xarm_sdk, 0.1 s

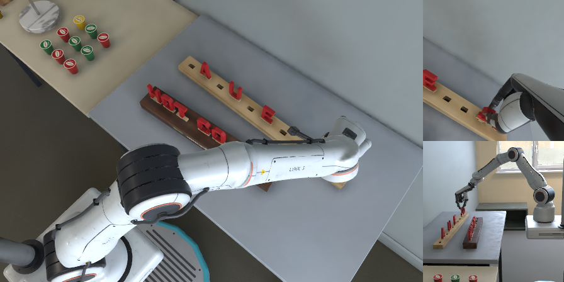R 720 -275 114, 6 8 -99, 100 -1 6, 0, tips 21 51 176, 23 79 178, 9 62 99, -14 57 88, -30 56 79. Base. Camera 193 -308 1035, 31 30 -90, 66 -75 -2
arm.set_servo_cartesian([720.0, -275.1, 114.0, 176.7, -4.7, 89.5])
arm.set_gripper_position(0)
arm.move_thumb(21.5, 51.2, 176.0)
arm.move_index(23.5, 78.6, 177.7)
arm.move_middle(9.2, 62.2, 98.6)
arm.move_ring(-13.8, 57.4, 88.3)
arm.move_little(-29.6, 56.2, 79.3)
base.move(0.0, 0.0, 0.0)

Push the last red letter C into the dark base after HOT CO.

arm.set_servo_cartesian([720.3, -275.3, 129.5, 176.8, -4.8, 89.5])
arm.move_thumb(23.5, 66.9, 171.2)
arm.move_index(25.3, 64.0, 172.4)
arm.move_middle(9.2, 62.2, 94.7)
arm.move_ring(-13.8, 58.4, 84.3)
arm.move_little(-29.1, 56.9, 76.3)
base.move(0.1, -0.1, 0.0)
